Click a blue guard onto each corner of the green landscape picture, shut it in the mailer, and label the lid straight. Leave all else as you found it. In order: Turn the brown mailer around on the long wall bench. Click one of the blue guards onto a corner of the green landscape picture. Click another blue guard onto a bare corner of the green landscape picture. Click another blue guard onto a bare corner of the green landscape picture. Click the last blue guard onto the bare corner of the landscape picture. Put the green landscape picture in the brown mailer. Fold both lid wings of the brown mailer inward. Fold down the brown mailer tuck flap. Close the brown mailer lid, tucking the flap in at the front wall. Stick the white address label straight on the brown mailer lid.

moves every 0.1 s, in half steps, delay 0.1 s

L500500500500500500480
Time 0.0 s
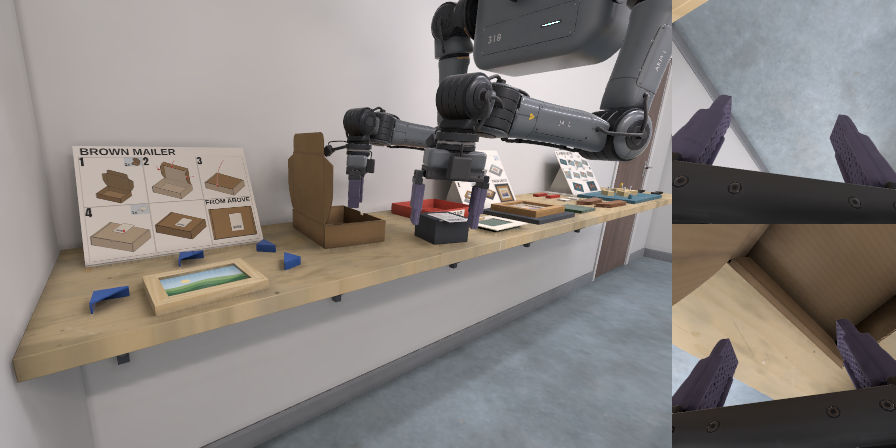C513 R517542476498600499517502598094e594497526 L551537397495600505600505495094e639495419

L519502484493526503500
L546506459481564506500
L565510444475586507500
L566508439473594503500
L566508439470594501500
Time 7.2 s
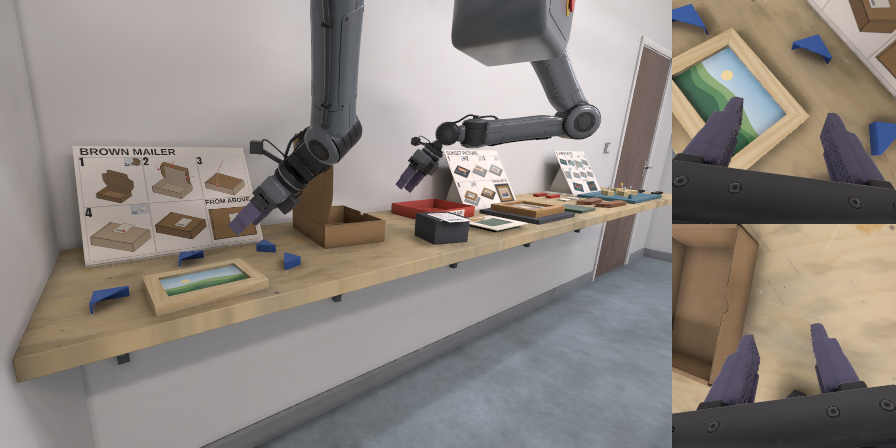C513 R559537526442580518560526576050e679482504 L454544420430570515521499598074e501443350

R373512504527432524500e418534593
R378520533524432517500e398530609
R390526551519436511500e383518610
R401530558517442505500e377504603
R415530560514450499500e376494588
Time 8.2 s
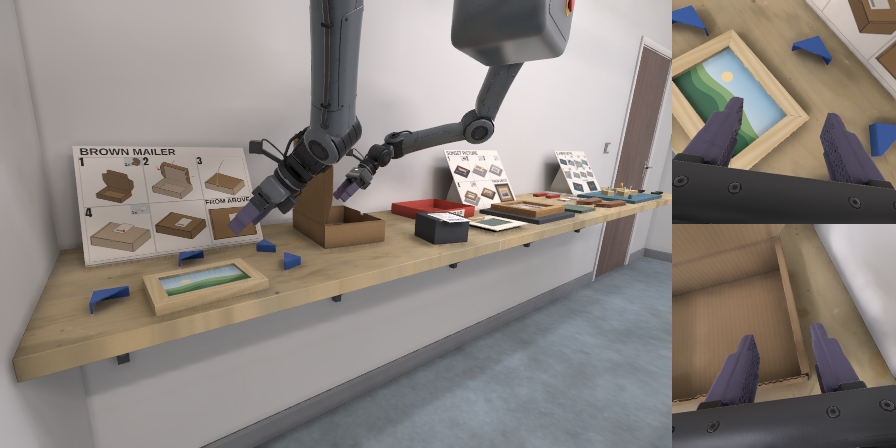C513 R505549543434569470460500591050e623483549 L454544420430569515521499598074e501443350

hold
hold
hold
R490526497e485496504
R482550494502500499500e467494500
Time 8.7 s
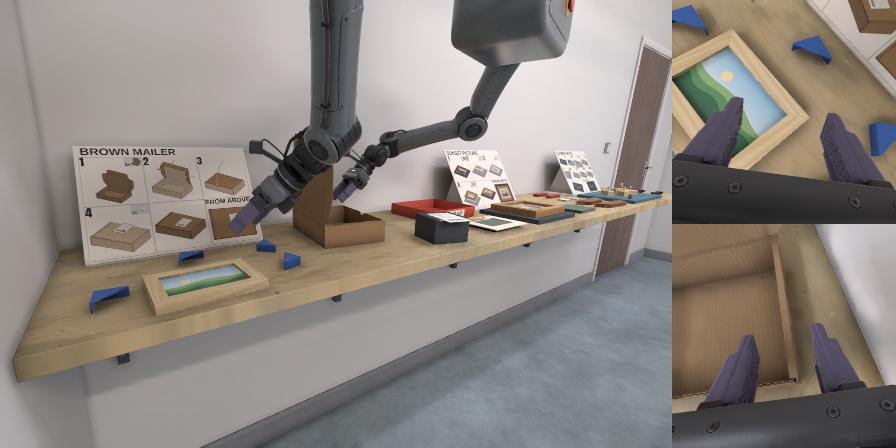C513 R505549544435569469457500590050e621482551 L454544420430569515521499598074e501443350

R478554492e462494494
R483546491500500500460e465494495
R492526496500500500460e480496498
R497508500500500500460e494496499
hold
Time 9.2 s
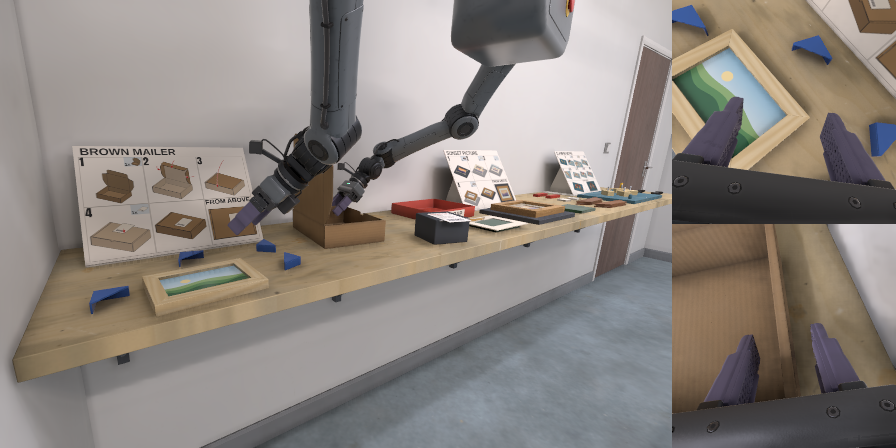C513 R501561542435570469457500590050e612481550 L454544420430569515521500598074e501443350

R500498500
R502498499500500500464
hold
R500500500
hold
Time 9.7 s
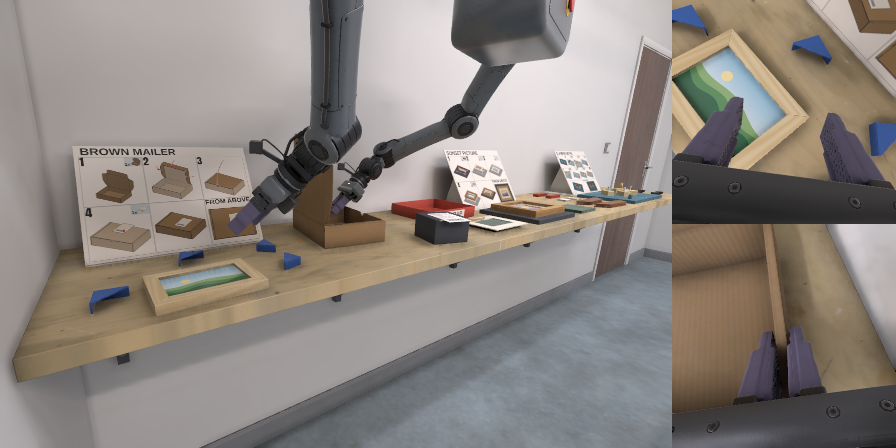C513 R501561542435570469457500590014e612480550 L454544420430569515521499598074e501443350

hold
R503500500500504500500
R520502499500518500500
R540502499500534500500
R561502493500548500500
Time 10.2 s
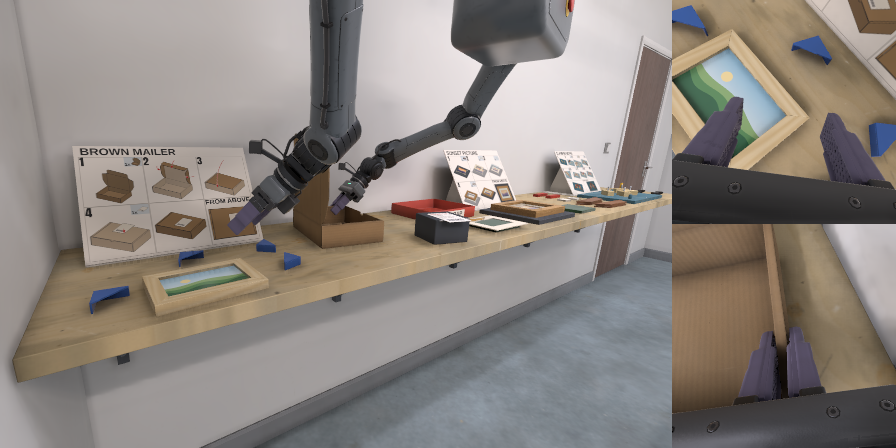C513 R502561542433570474463500593013e616482550 L454544420430569515521499598074e501443350

R568502489500556500500
R569502481501560502500
R566502473501560502500e580528421
R561502464500560500500e557524417
R556502458500562500500e528518432
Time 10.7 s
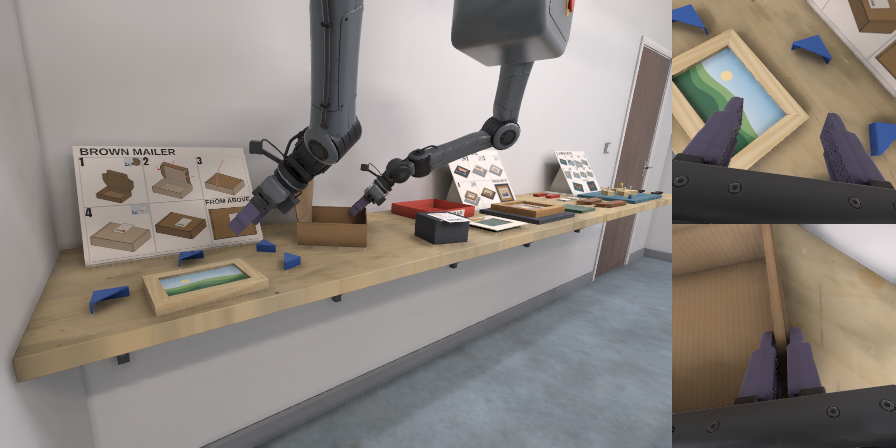C513 R520561539429570511515500599013e643490535 L454544420430570516521499598074e501443350

R553502451500562500500e498516440
R547502447500558500500e475520433
R537502450500552500500e462520423
R526502456502542499500
R514502473502524499500
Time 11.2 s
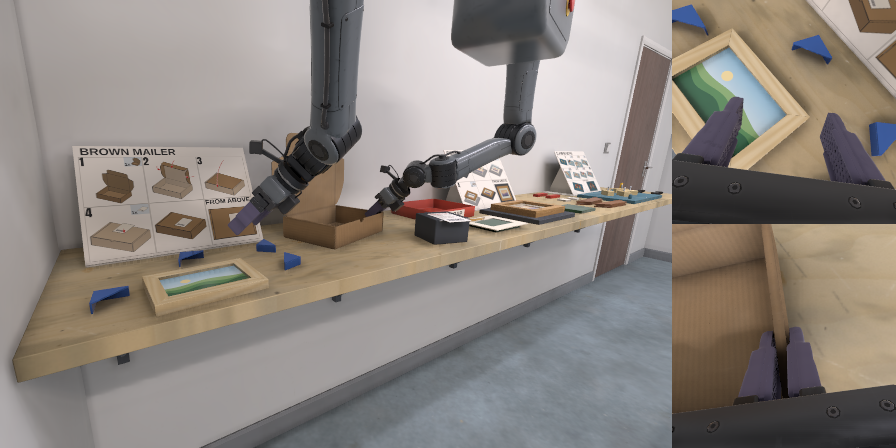C513 R534561526445570546565501576013e643495516 L454544420430569515521500598074e501443350

hold
hold
hold
R500500500500500500500
hold
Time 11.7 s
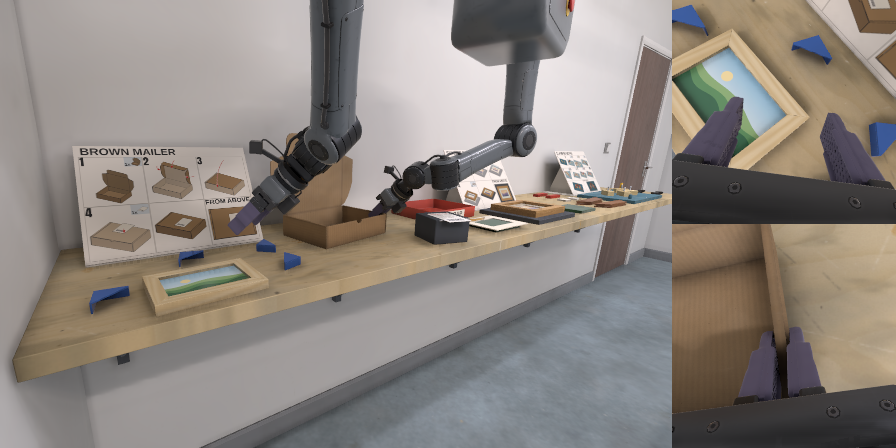C513 R536561522450570552573501569013e640496510 L454544420430569515521499598074e501443350

hold
hold
R500500500500500500523
hold
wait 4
R499498498
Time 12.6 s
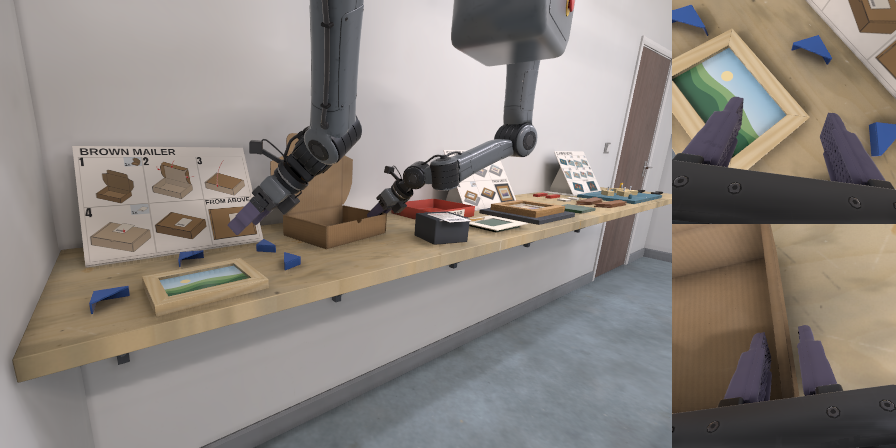C513 R536561522450570552573501569035e640496510 L454544420430569515521499598074e501443350

R498472501502500499500e494498518
R500438503e493498533
R514432514500490500500e521490555
R532444528500478500500e552476594
R553460547502466499500e585450627
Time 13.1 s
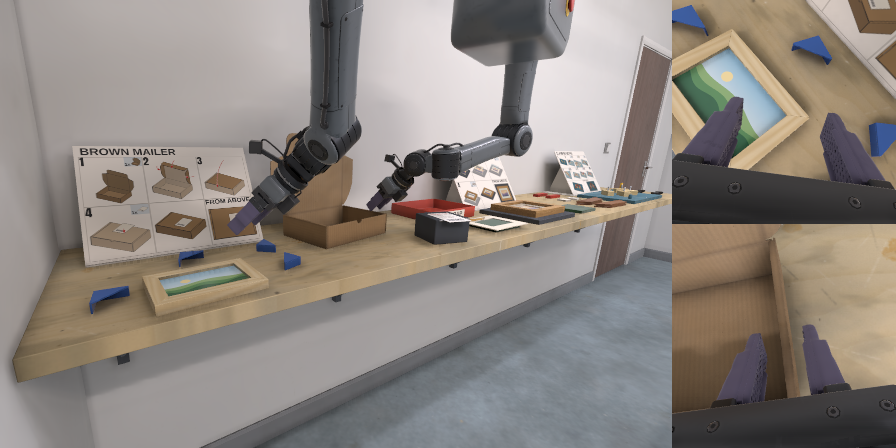C513 R537551523449570550570500571036e642495517 L454544420430569515521500598074e501443350

R564474559500456497500e611422637
R573480560499452498500
R580480562499448498500e610370619
R581480561499446498500
R583482559496448498500
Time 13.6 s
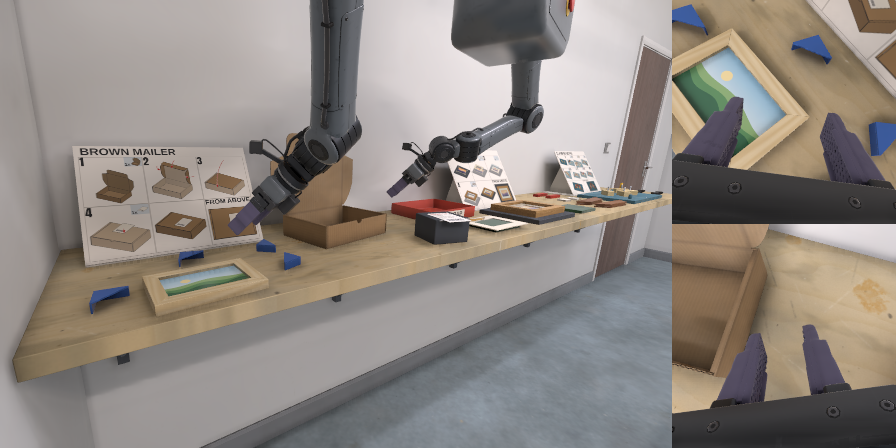C513 R555542538434570527537498593036e669472551 L454544420430570516521499598074e501443350

R572486552496456498500
R541492529498474497500
hold
hold
hold
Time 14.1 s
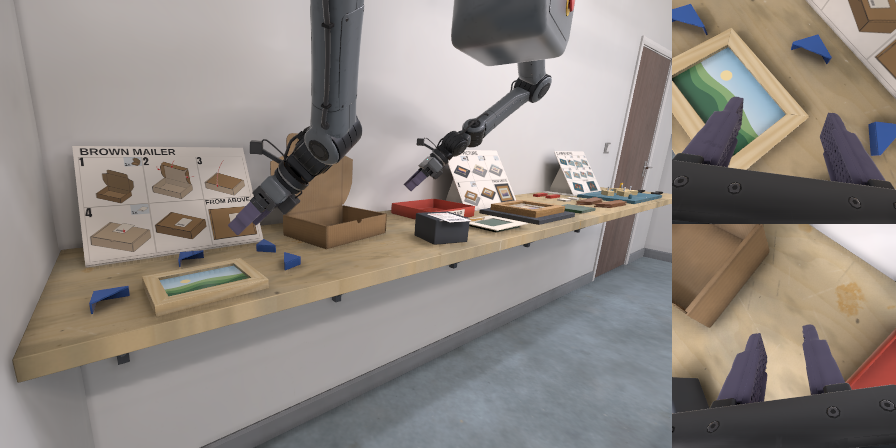C513 R569539549431572505507499600036e678447565 L454544420430569515521499598074e501443350

hold
L537520514501516502500
L575540527500534503500
L593550531500540503500
L589546532502538503500
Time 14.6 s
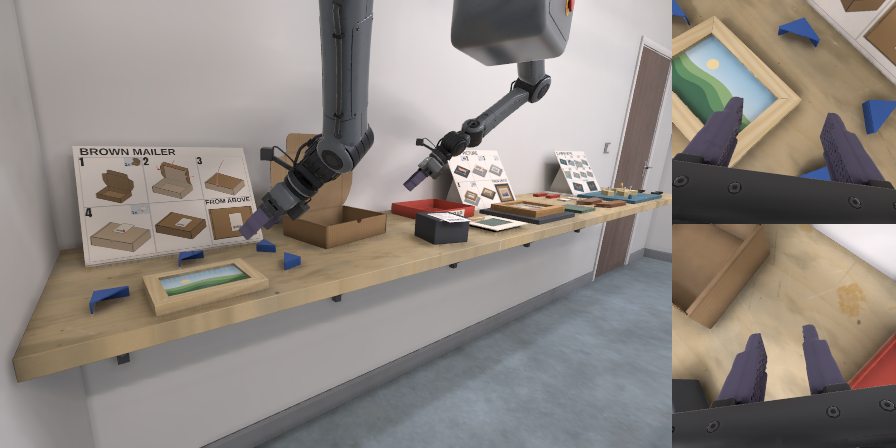C513 R569539549431572505507500600036e678448565 L462548423432569524533500594074e504447350

R500500500 L582542529502536503500
L575540527500534503500
L545524515500520503500
L514506504
L500500500502502499500
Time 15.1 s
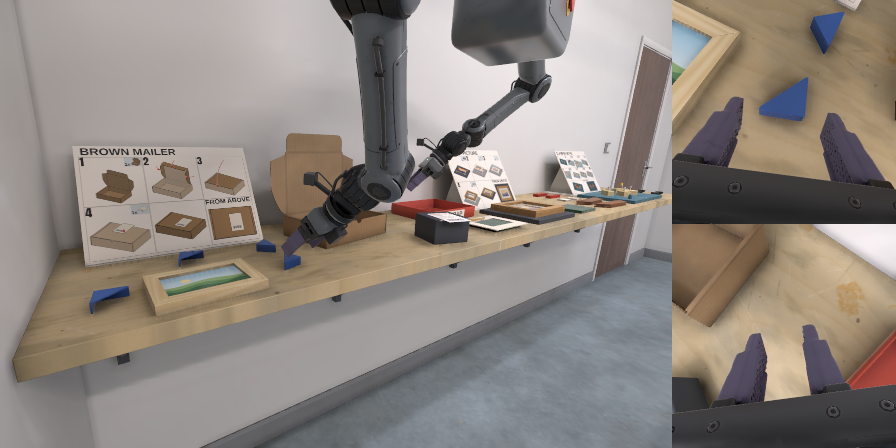C513 R569539549431572505507500600036e679447565 L482559430440567544560501580074e511456351

hold
hold
L491526505
L482550509
L484546512
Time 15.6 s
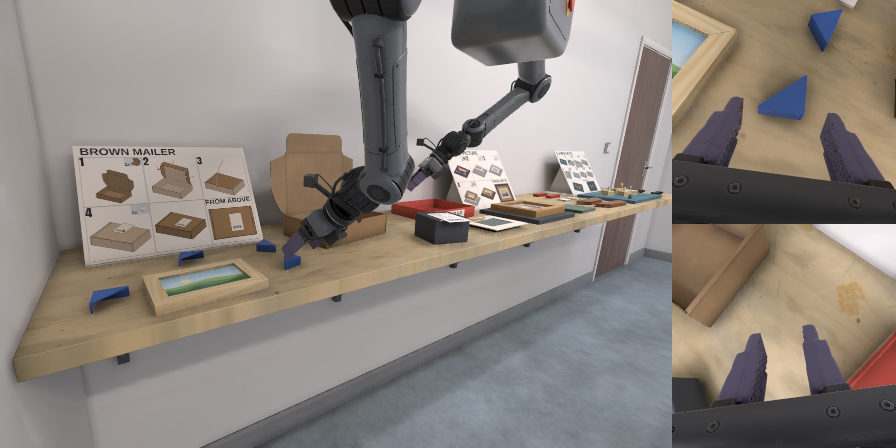C513 R569539549431572505507500600036e679447565 L481561430441567545561500580074e512457351

L489532509499498498466
L494516502
hold
hold
hold
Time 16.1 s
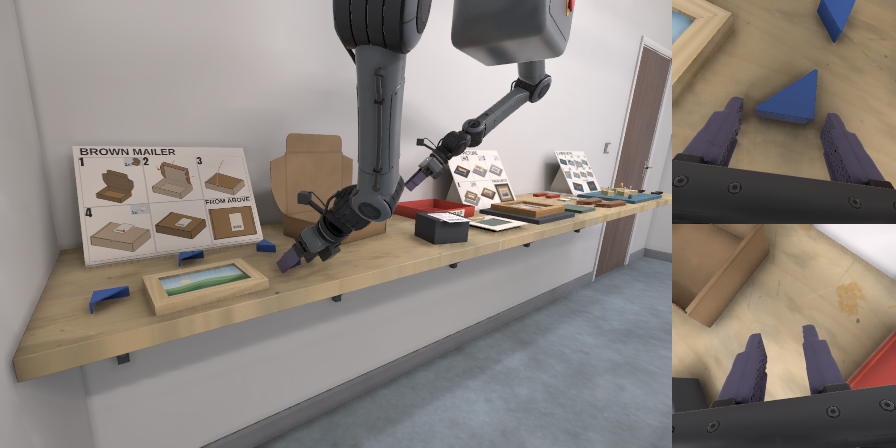C513 R569539549431572505507500600036e679447565 L479569432441567544560500580074e514463355

hold
hold
hold
L500496500
L499472496500502500500
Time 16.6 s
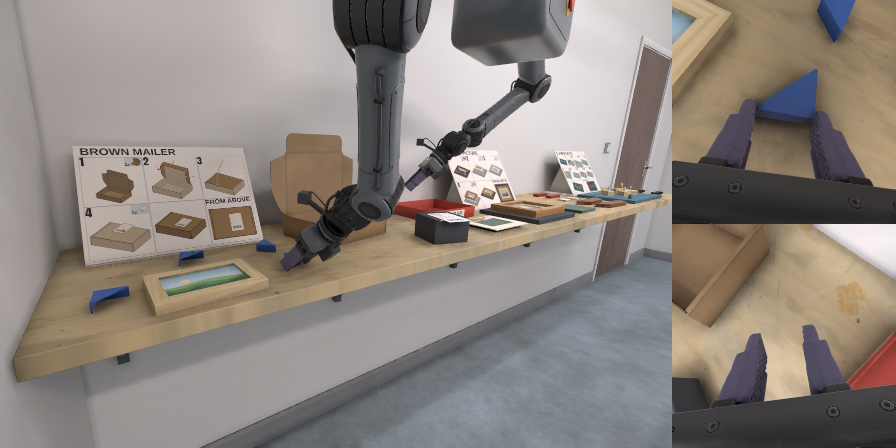C513 R569539549431572505507500600036e679447565 L479569432441567544560500580052e513463355

L495448484500504500500
L481442447500514500500
L468450411501522502500
L463462392501526502500
L464480393500526500500
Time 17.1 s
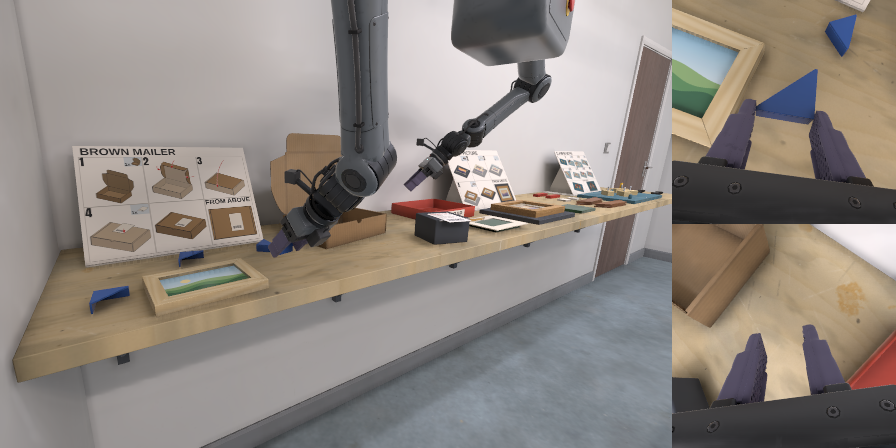C513 R569539549431572505507500600036e679447565 L474556418446567551569500572052e505446348

L468516405500526500500
L476544425500522500500
L489536460500512500500
L496512488
hold
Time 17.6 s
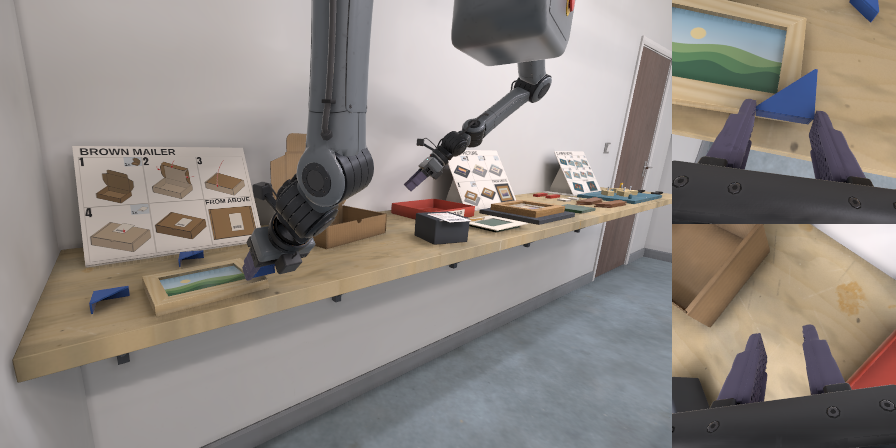C513 R569539549431572505507500600036e679447565 L468561399457567561581500558052e503439347

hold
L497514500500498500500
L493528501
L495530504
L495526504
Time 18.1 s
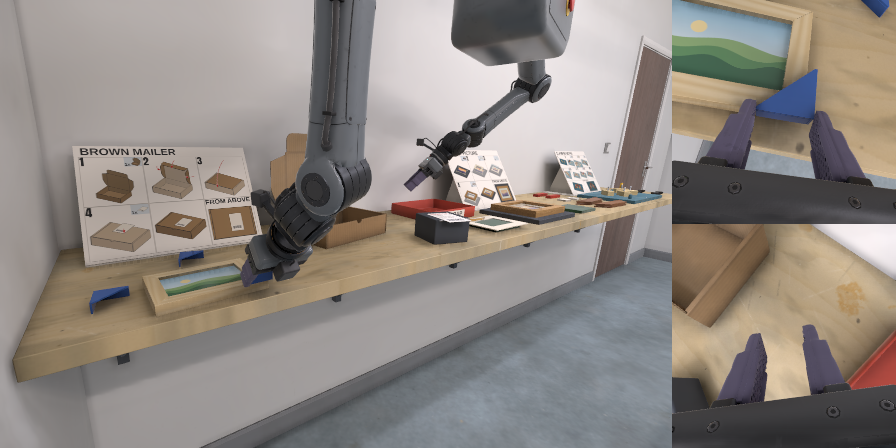C513 R569539549431572505507500600036e678447565 L467564399456567560581500559052e504443347

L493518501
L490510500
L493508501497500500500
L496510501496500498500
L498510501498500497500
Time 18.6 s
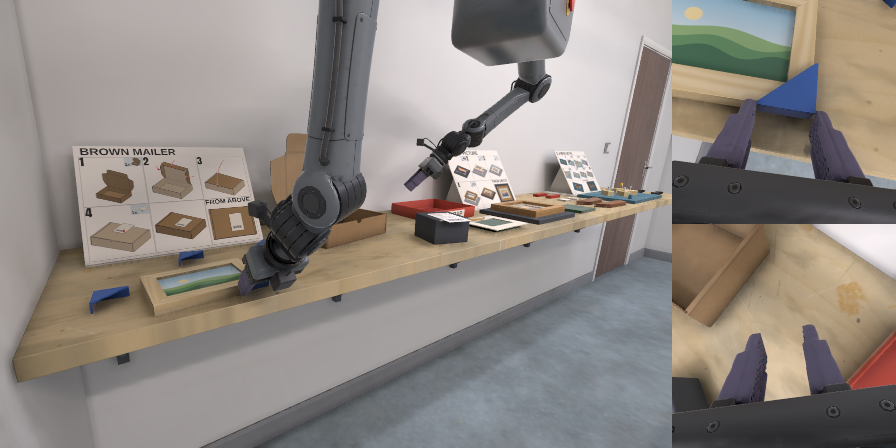C513 R569539549431572505507500600036e679447565 L465569399457568559581500559052e506447348

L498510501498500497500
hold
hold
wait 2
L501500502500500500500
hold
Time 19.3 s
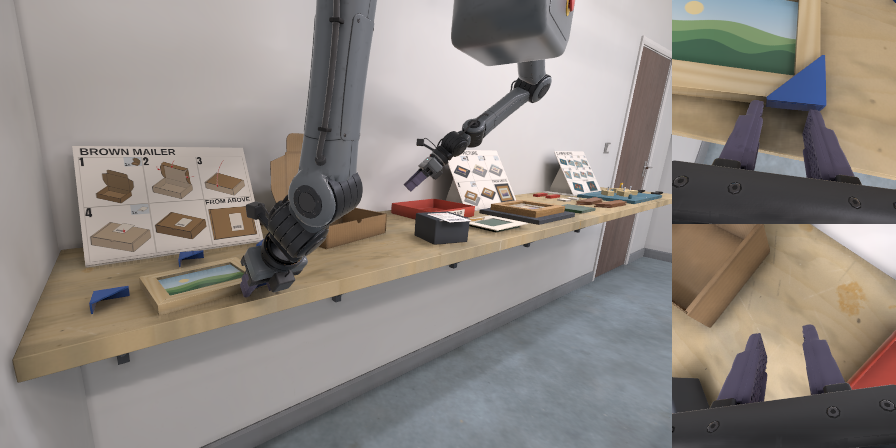C513 R569539549431572505507500600036e678447565 L465569399457569558581500559040e505447349

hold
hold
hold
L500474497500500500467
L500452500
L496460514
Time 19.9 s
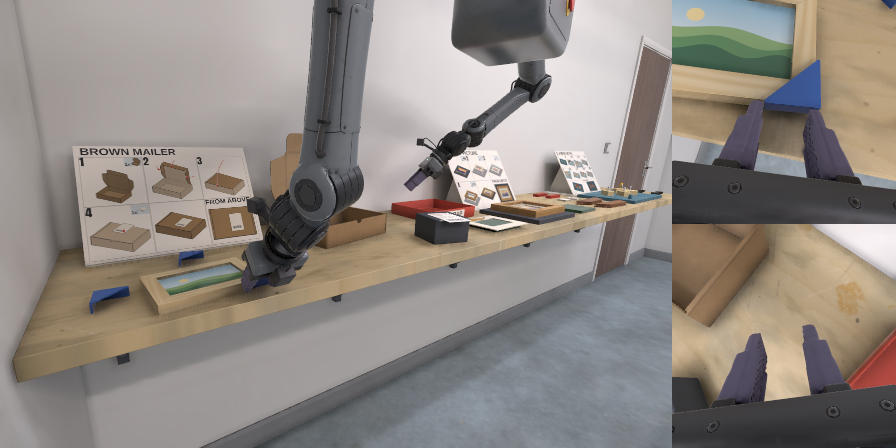C513 R569539549431572505507500600036e679447565 L465565399457569558581500559040e504445348

L490482533
L489494544
L486500544
L492508529
L498514514
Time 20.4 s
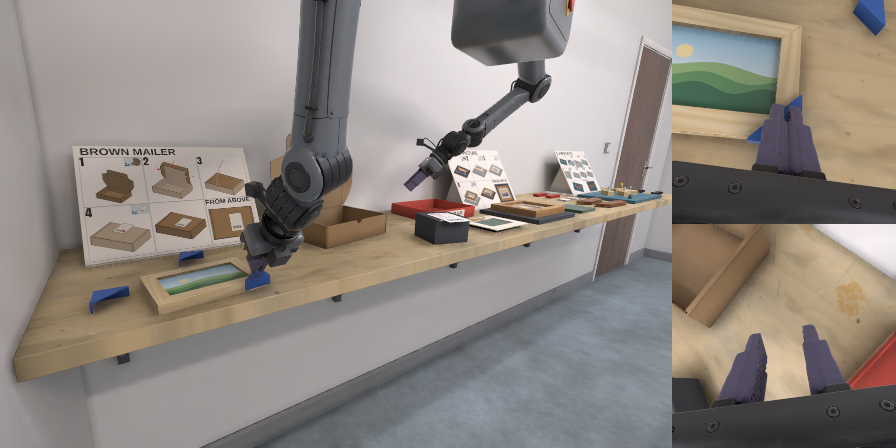C513 R569539549431572505507500600036e679447565 L462562408457569559581500559004e501441349

L500516503
L497512500
L503516498
L507518499
hold
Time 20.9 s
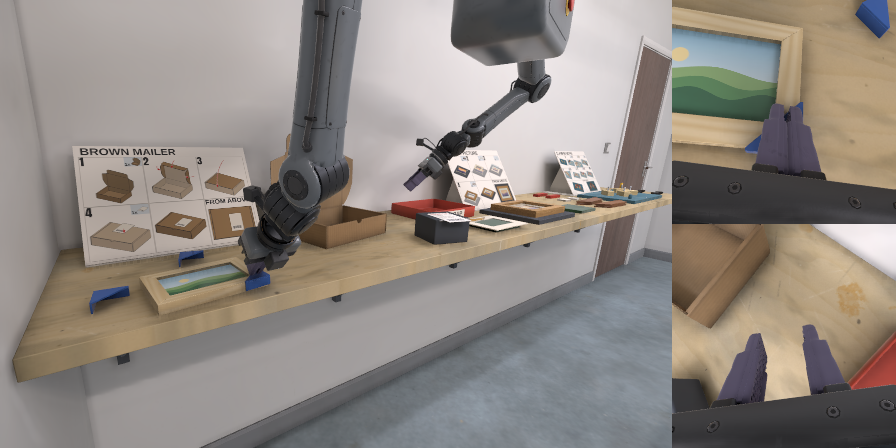C513 R568539549431572505507500600036e678447565 L461564409457568559581500559004e502444349

hold
L510518497
hold
L510514497498500497526
L512496498
L506476501498496497540
L468458518499478498540
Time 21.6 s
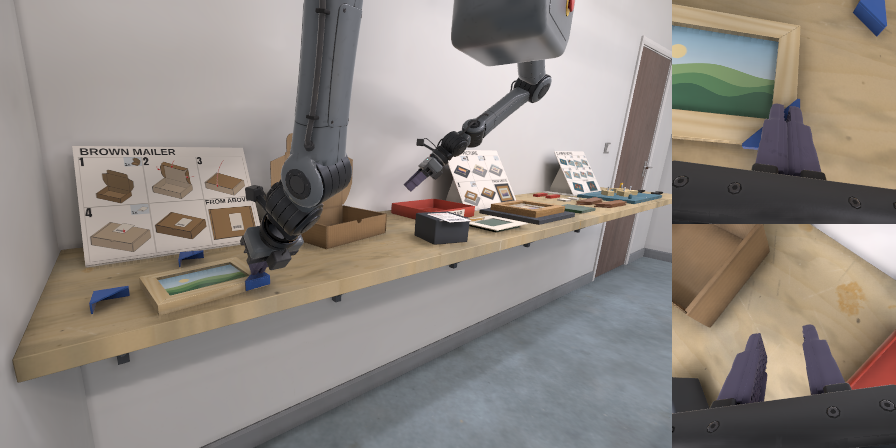C513 R569539549431572505507500600036e678448565 L463563409457568559581500559004e502443349

L432458533498456501540
L410472551500440503540
L402484557501430502540
L398490555501426502530
L398496555500426503500
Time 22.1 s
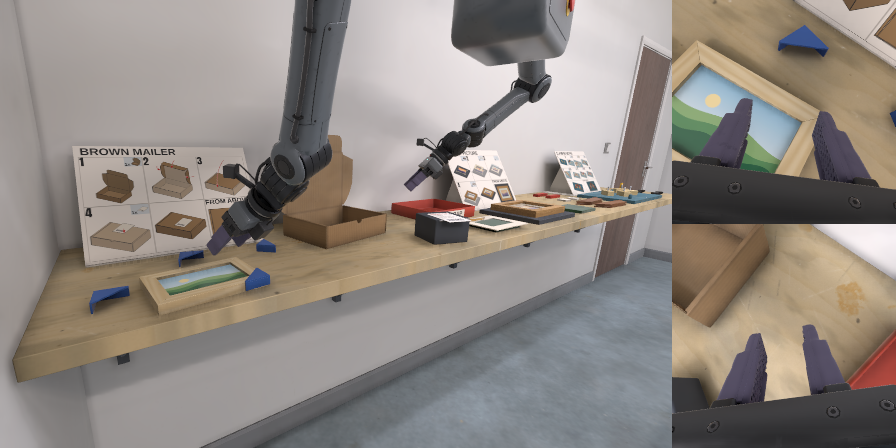C513 R569539549431572505507500600036e679447565 L441555420433568530542500591065e500445352

L400504554500426503500
L403510554501428504500
L412514550500432503500
L428518544500440500500
L458512528500464500500
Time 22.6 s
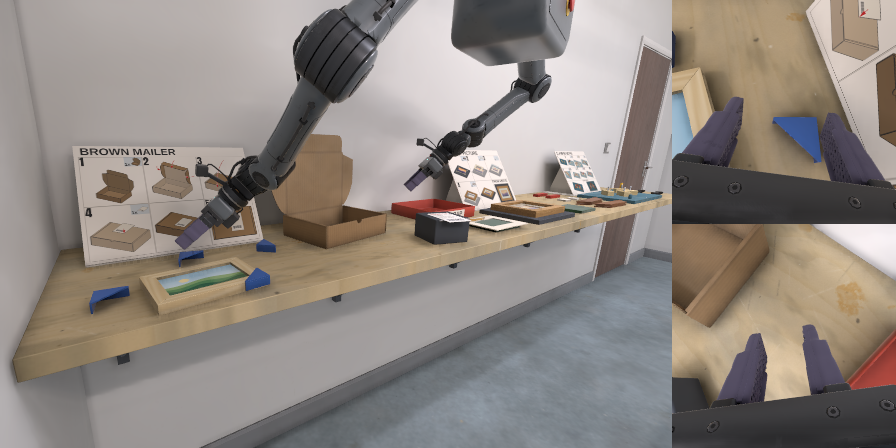C513 R569539549431572505507499600036e679447565 L415557435427566482476500597074e501472378

hold
L501502494498498501500
hold
hold
hold
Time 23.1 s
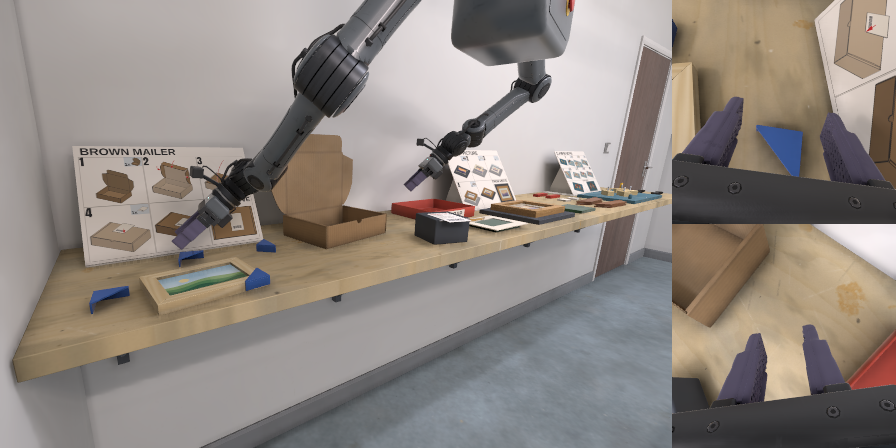C513 R569539549431572505507500600036e679447565 L411558437429566474466500594074e499477391

hold
L492524496
L484546492
L485544494
L489530496500500500466
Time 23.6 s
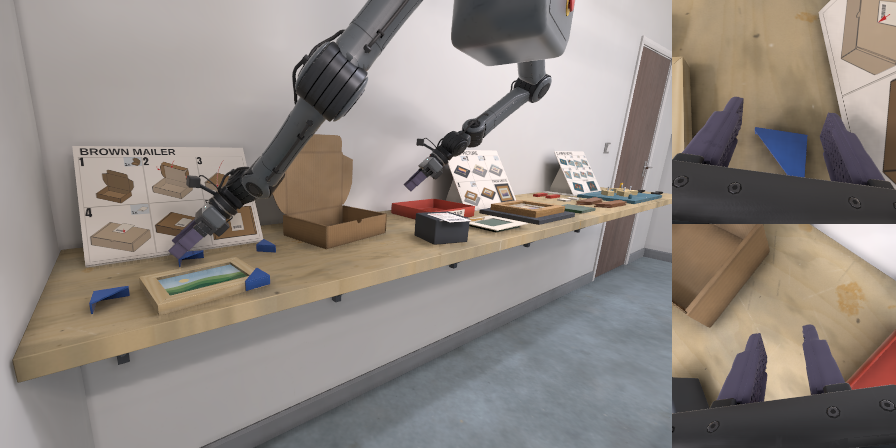C513 R569539549431572505507500600036e679447565 L409564436429566474466500594074e499478395

L493514498
hold
hold
hold
hold
